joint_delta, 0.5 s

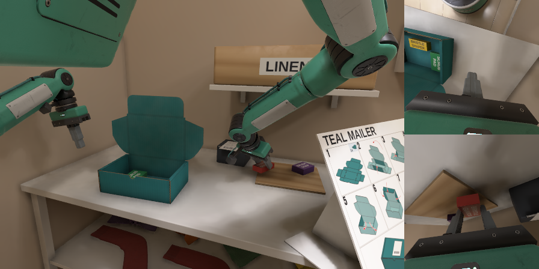R joints 60 45 -102 78 25 -64 116, 659 -450 50, 43 -51 -74, 76 64 0, 39. L joints 24 8 -12 89 25 -106 1, 602 180 133, 3 -21 -98, 27 94 -20, 0. Torso joints 818. Base. Camera -163 -215 377, 97 -1 -26, -1 -100 2

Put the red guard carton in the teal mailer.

R502575452785380416519498 L500500500499500500500502 B500500500
